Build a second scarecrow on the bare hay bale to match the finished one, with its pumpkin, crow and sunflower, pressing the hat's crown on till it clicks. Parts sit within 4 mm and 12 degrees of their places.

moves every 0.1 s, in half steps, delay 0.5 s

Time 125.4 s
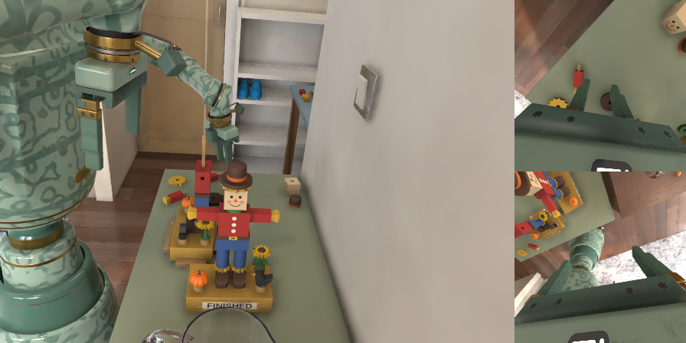C529 R452564375492600502487501401110e413523319 L483640515513599509563499422037e432575566

hold
hold
L498502502
L496510503
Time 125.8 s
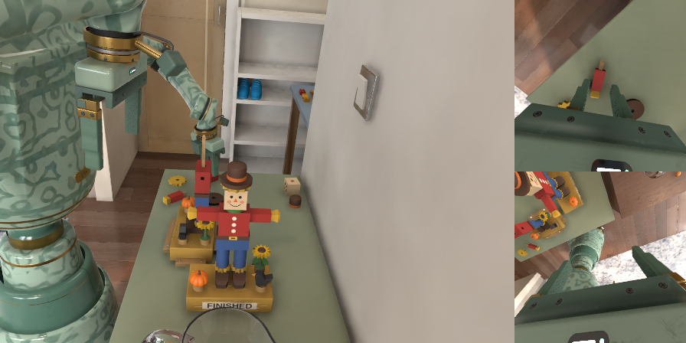C529 R452564375492600502487501401110e413523319 L474652520511599509567499426037e426576569

L498520502
L500524502500498500500
L501522504
L500516502500500500475
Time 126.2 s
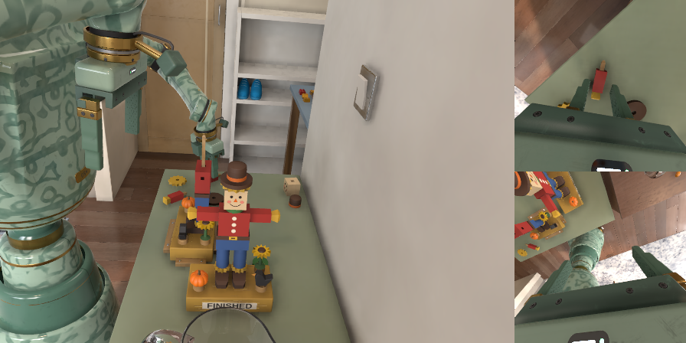C529 R452564375492600502487500401110e413523319 L474653520511599509567500426037e426576569

hold
hold
L500500500
L500498500
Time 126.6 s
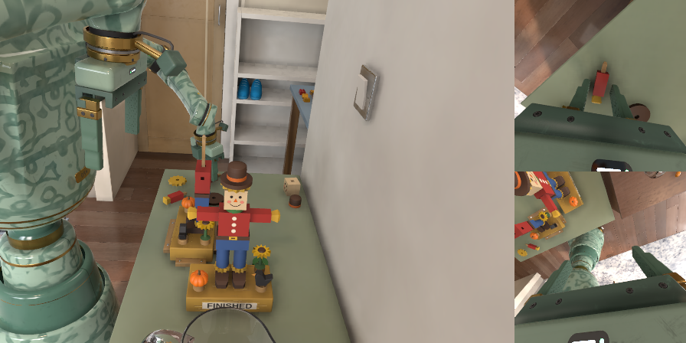C529 R452564375492600502487500401110e413523319 L474657521510599509568500426037e426578568

L500484500500500500493
L500468498500502500504
L500456492500510500500
L499450486500516500500
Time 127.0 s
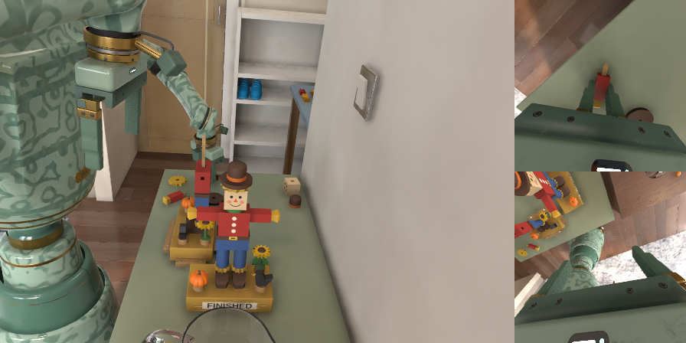C529 R452564375492600502487500401110e413523319 L474659521510599509567500426019e426579568

L499460484500518500500
L499476484500516502500
L502486487500514500500
L501488485500514500500
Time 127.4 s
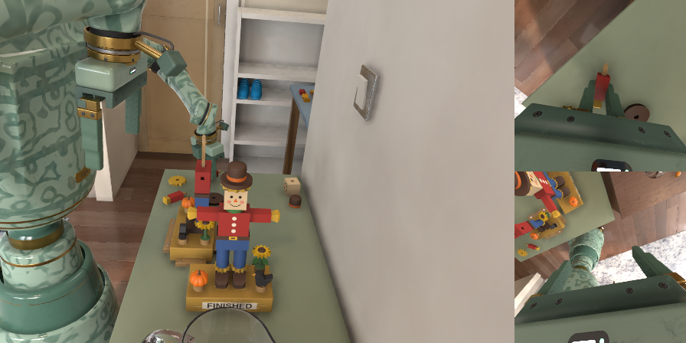C529 R452564375492600502487500401110e413523319 L474654521511599509566500425019e426577569

L500482480500522500500
L500474469500536500500
L502464457500552500500
L501460451500564500500
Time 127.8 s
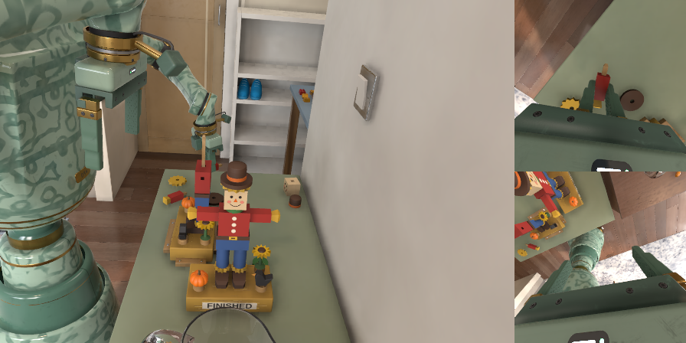C529 R452564375492600502487500401110e413523319 L474647517512599508555500417019e427575569

L500458449500570498500
L500460449500572498500
L501462453500570500500
L500466459500562500500
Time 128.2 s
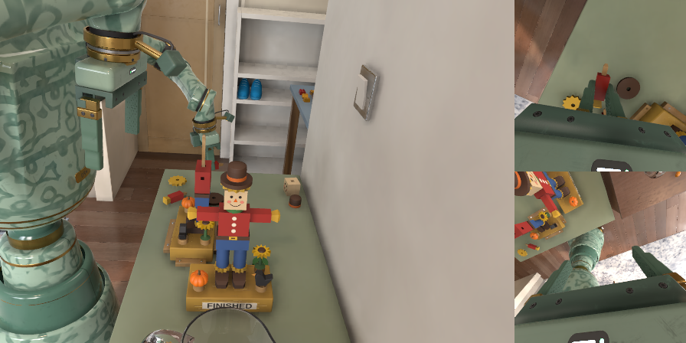C529 R452564375492600501487500401110e413523319 L475641510513599504531500405019e430575568

L501476471500546500500
L500484480500530500500
L499490486498520500500
L502490487498518500500
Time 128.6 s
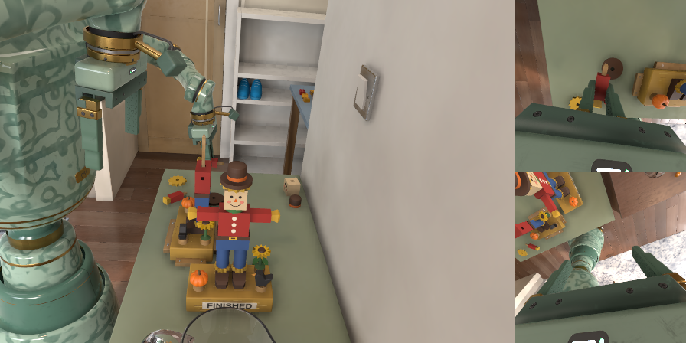C529 R452564375492600501487500401110e413523319 L475634501514599498484500401019e433575566

L501484482500528500500
L501478471500542500500e517508483
L501470461500556498500
L499462453500566498500
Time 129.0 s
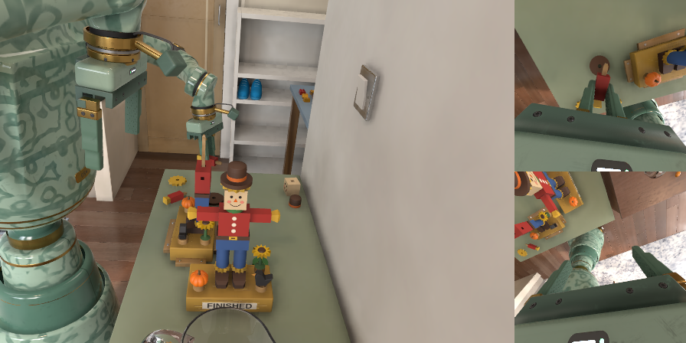C529 R452564375492600501487500401110e413523319 L475629494512599494454500411019e437575563

L499458451500566500500
L499462453500560500500
L499470464500546500500
L499478476500530500500
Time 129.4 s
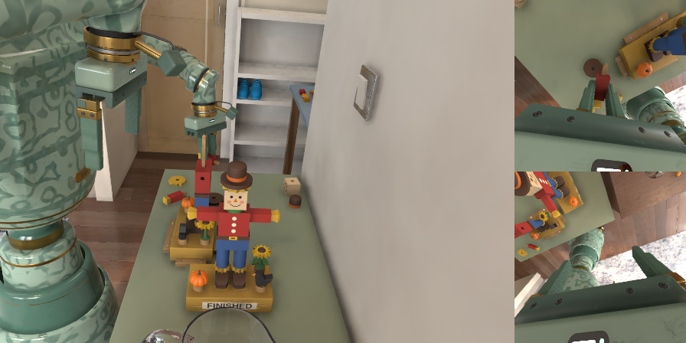C529 R452564375492600501487500401110e413523319 L475624488509599490428500431019e441576559

L499486484500518500500
L499490486500514500500
L501486482500518500500
L499480476500522500500
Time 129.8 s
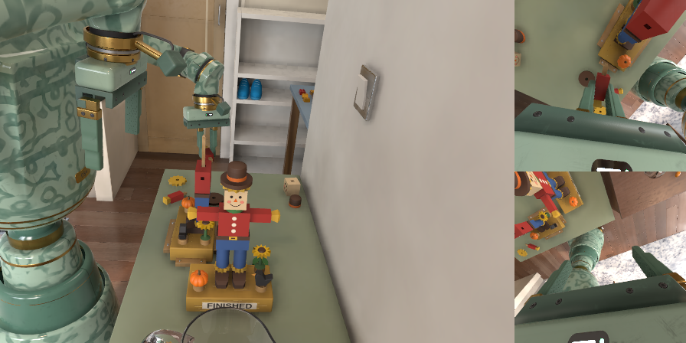C529 R452564375492600501487500401110e413523319 L475617479505599487406500466019e448575554

L498482470500520500500
L500490469500516498500
L500502480500510500500
L498510490
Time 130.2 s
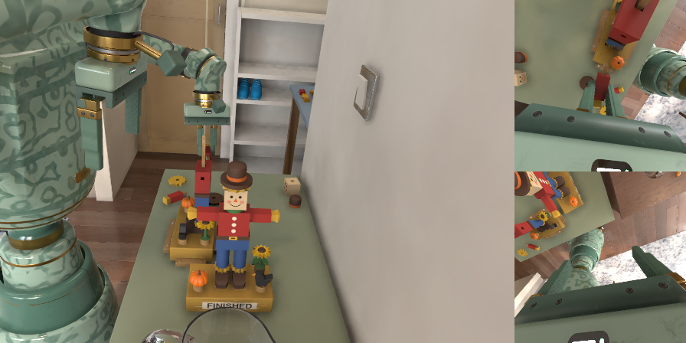C529 R452564375492600501487500401110e413523319 L475614475502599486402500481019e451574550

L497510496
hold
hold
hold
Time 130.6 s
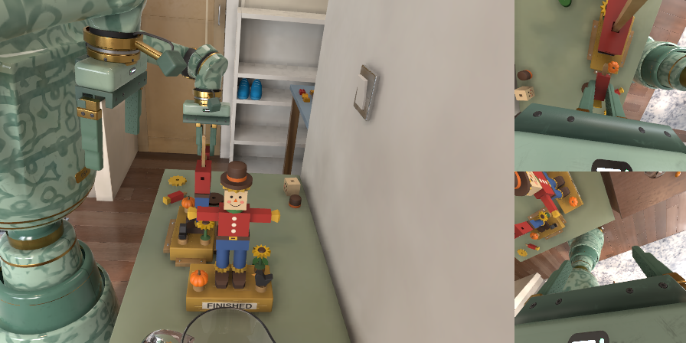C529 R452564375492600502487500401110e413523319 L476611469501599486400500495019e456573544

L502500498
L502500491
L504500487500498498500
L501500484502498498500
L500500480
L500498478
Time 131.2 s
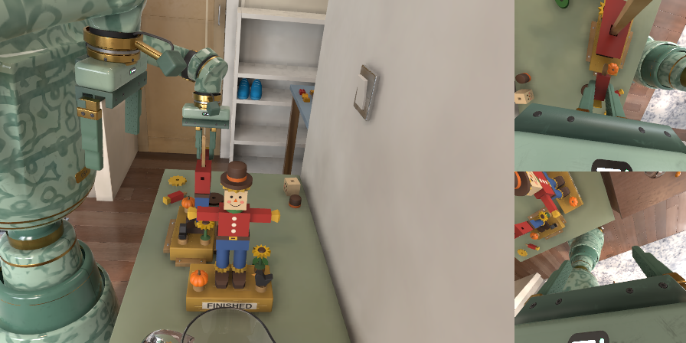C529 R452564375492600502487500401110e413523319 L475613468500599486400499496019e456574543

L500498480
L501498484
hold
L500500498
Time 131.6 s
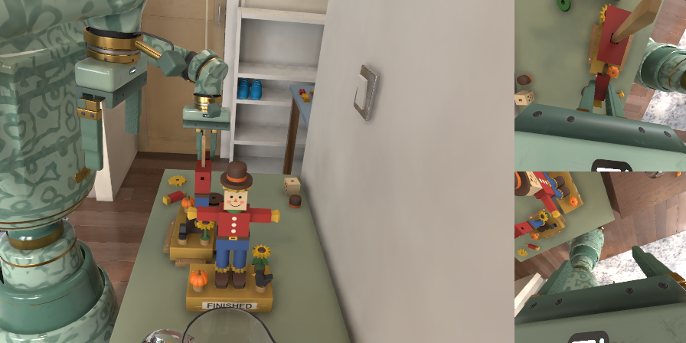C529 R452564375492600502487500401110e413523319 L476613465501599487400500495019e457574540

hold
hold
L498498500500500500511
hold
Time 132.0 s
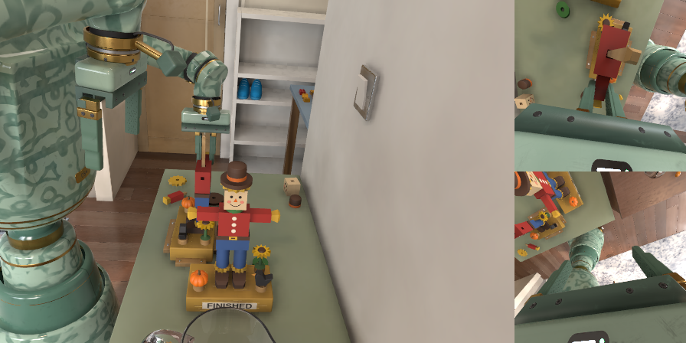C529 R452564375492600502487500401110e413523319 L476613461501599487400500495019e459574536

hold
L500500500
L500498500
L498484502
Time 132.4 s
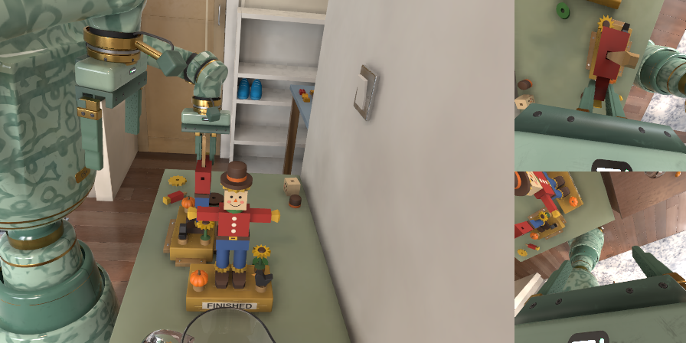C529 R452564375492600502487500401110e413523319 L476613461501599487400500495019e459574536

L499468504
L497454507
L496448509
L495462507
L493482505
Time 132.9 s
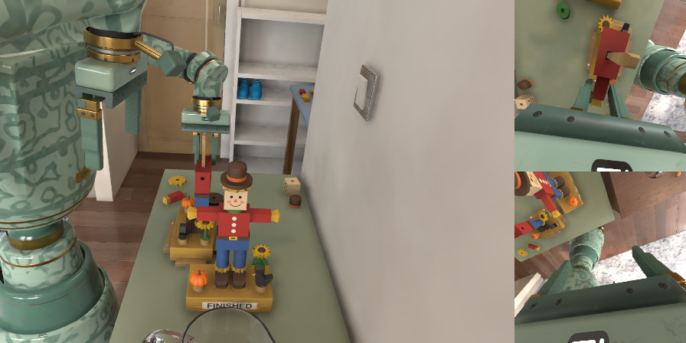C529 R452564375492600502487500401110e413523319 L476612461501599487400500495030e460574536

L481492508
L472494512500498500500
L470494512500494500500
L473494509500490502500e496498509
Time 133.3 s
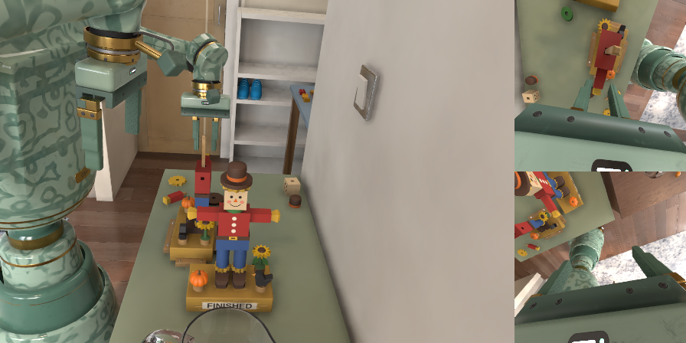C529 R452564375492600502487500401110e413523319 L476603462501599487400501494030e462567537

L480498510500488502500
L482504512502484500500
L475516517502470502500
L468530524502454502503
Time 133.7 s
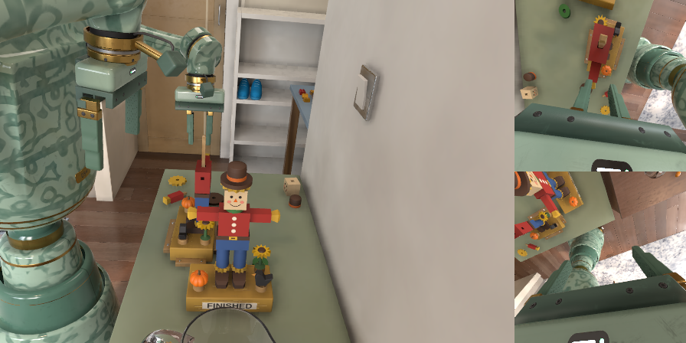C529 R452564375492600502487500401110e413523319 L472601464502599487400501493030e461565540

L471544530502440502500
L475552531503430504500
L477554531505426503500
L481552528505424503503
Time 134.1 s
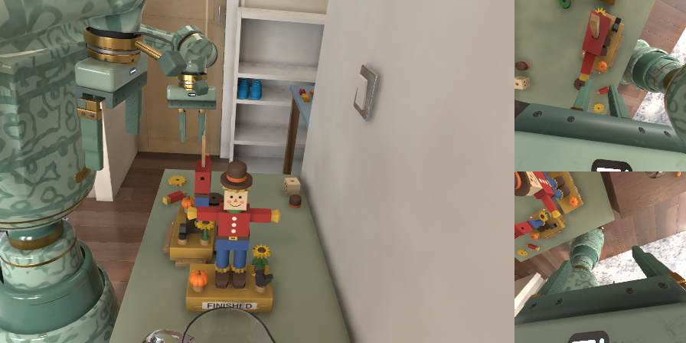C529 R452564375492600502487501401110e413523319 L466602467503599488403500477030e459564543

L483552526503422504500
L484552525501422506500
L484550525501422506500
L484550523501422506500e478526512
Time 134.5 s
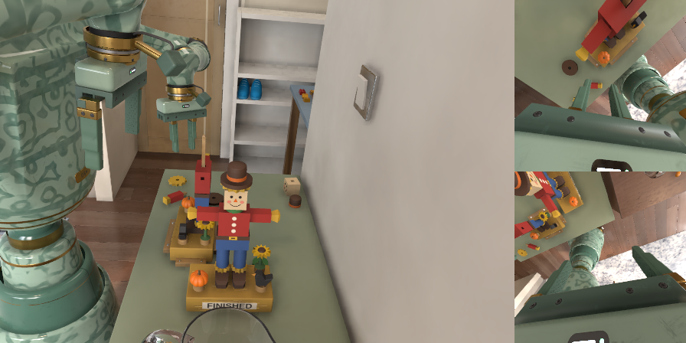C529 R452564375492600502487500401110e413523319 L461611473506600492421500438033e456566548

L484554523501422504500
L484556523501422504500
L484558523499424504500
L484560523497428505500
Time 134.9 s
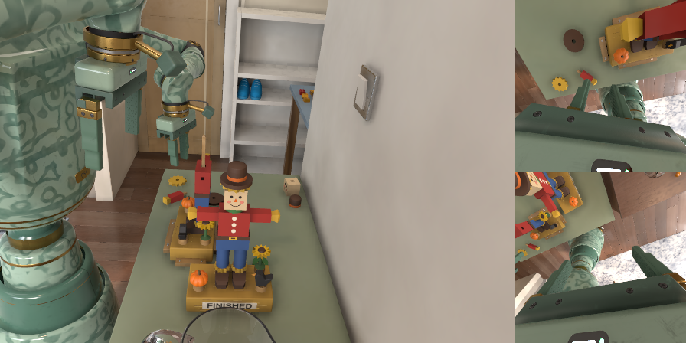C529 R452564375492600502487500401110e413523319 L457623479505600498469499405036e452569551

L486564523499436504500
L487562519498446502500
L492550514498468500500
L496536509498488500500
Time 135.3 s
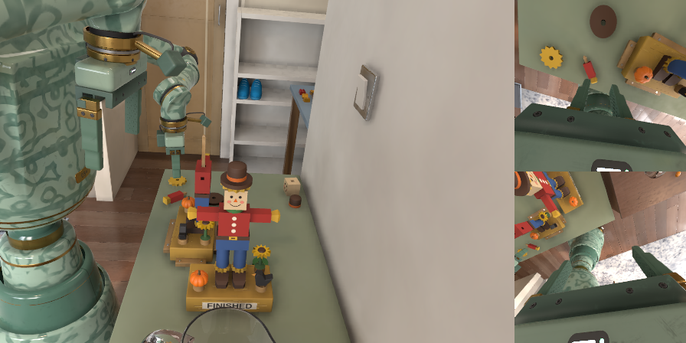C529 R452564375492600502487501401110e413523319 L454635484503600501528500404036e447575554

L496518503
L498504500
hold
hold
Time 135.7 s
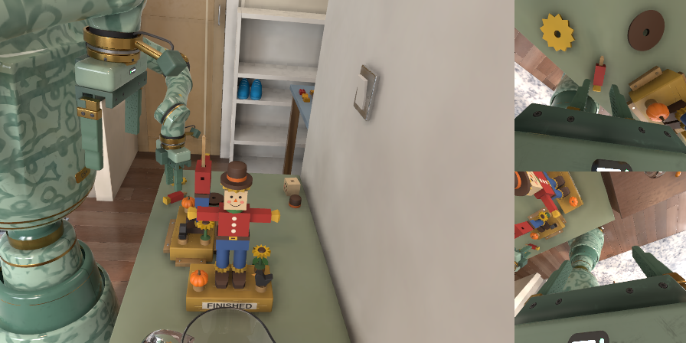C529 R452564375492600502487500401110e413523319 L451649489500600500567500426036e440580558

L502508500502500500500
L504516499
L502522500
L500524500500498500500
L500522500
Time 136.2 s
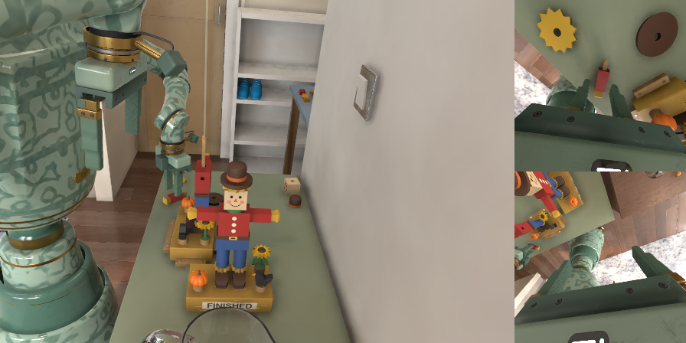C529 R452564375492600502487500401110e413523319 L451653489500600499569500427036e438582558

L500514500500500500477
L500506500
hold
hold
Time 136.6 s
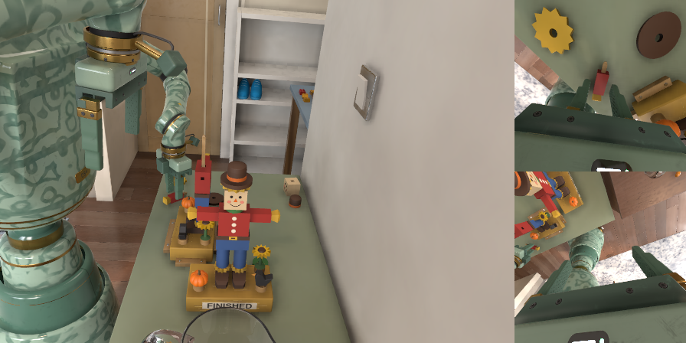C529 R452564375492600502487500401110e413523319 L451657489500600500569500428036e438584557

L500498500
L500486500500500500493
L500470498500502500504
L499448492500498500500
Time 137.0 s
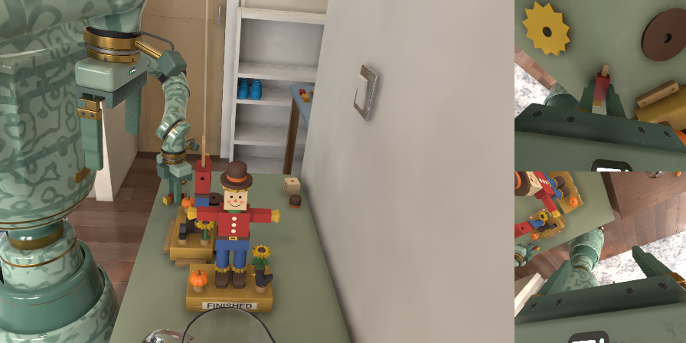C529 R452564375492600502487500401110e413523319 L451659489500600500569501428019e437585557

L495428483500494500500
L494414469500486500500
L493406452502480500500
L491402445502474502500
L491400443500468502500
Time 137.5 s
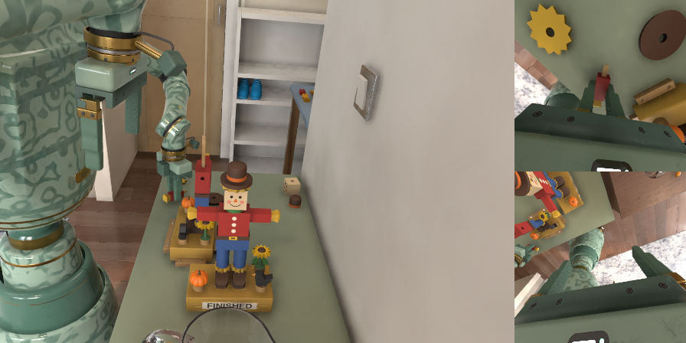C529 R452564375492600502487500401110e413523319 L451655489500600500569500428019e439582557

L491398443500466502500
L491398441500464502500
L491400441500464500500
L495404440502464500500
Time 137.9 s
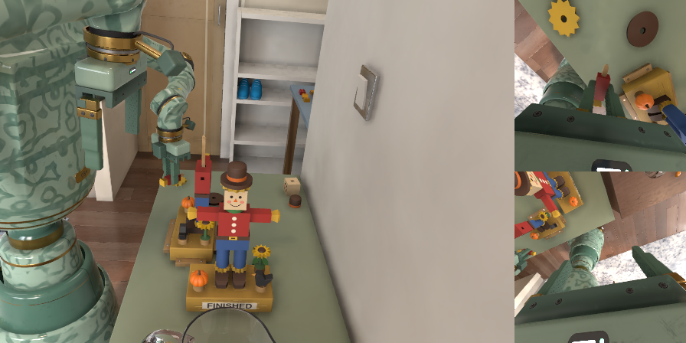C529 R452564375492600501487500401110e413523319 L450636481501600500577500437019e449576551

L502412435500464502500
L508424425500466502500
L517444419500470500500e520448421
L527466416498474498500
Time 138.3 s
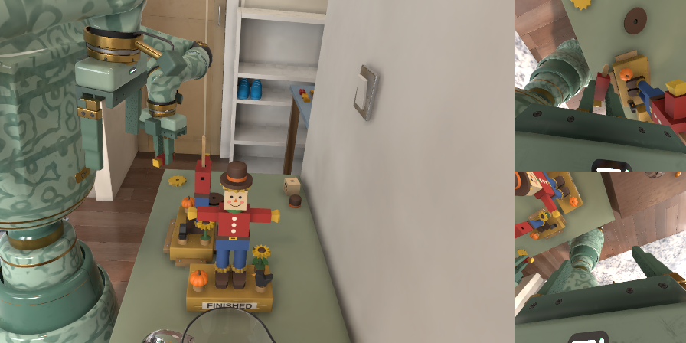C529 R452564375492600501487500401110e413523319 L449616469500600500590500456019e461565540

L540488409498476498500
L549506403498478500500
L558522399498484498500
L564534400498490498500e495540411
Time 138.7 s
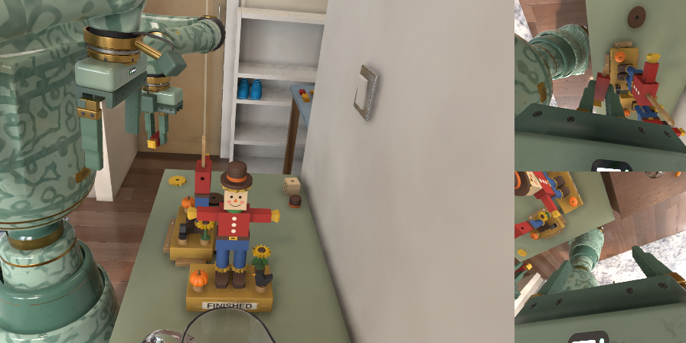C529 R452564375492600501487500401110e413523319 L449597455500600501598500482019e470545523

L562540419
L555538445
L544532475
L532526498
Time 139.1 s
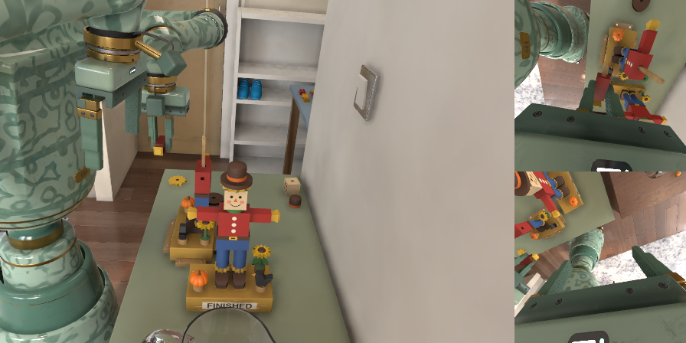C529 R452564375492600501487500401110e413523319 L457593435499600501600501501019e472541504

L520518510
L513512516
L507510517
L508510519
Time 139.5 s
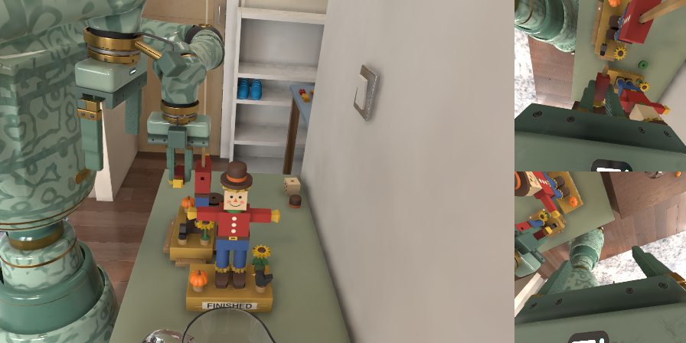C529 R452564375492600501487500401110e413523319 L470601417498600501600502505019e470548488

L510520529
L513530538
L510532531
L505528515
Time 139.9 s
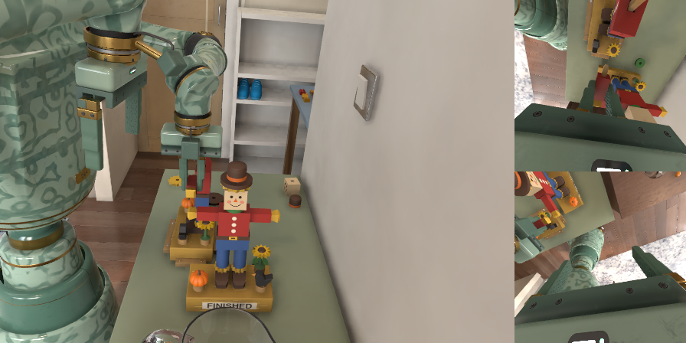C529 R452564375492600502487500401110e413523319 L475605418499600500600501505019e470552490

L501516504
hold
L498500500
hold
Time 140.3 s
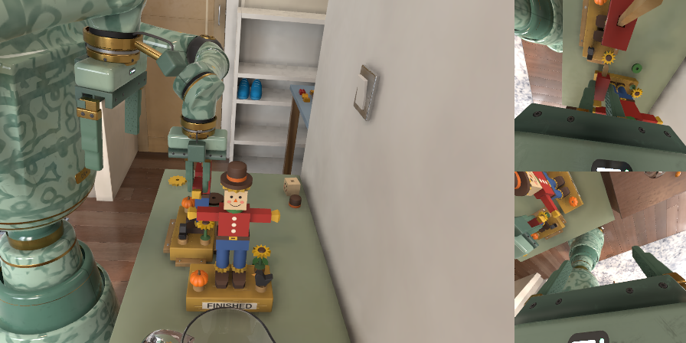C529 R452564375492600502487501401110e413523319 L477609424500600500600500505019e471555495

hold
hold
L499496506500500498500
L498494511
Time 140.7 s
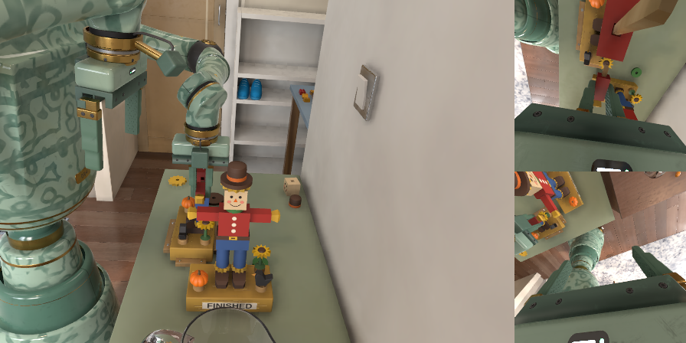C529 R452564375492600502487500401110e413523319 L478613426499600500600501505019e471558497

L499496515
L499498516
L498500521
L498500523
L498498521e498508521
L497498517e497508517
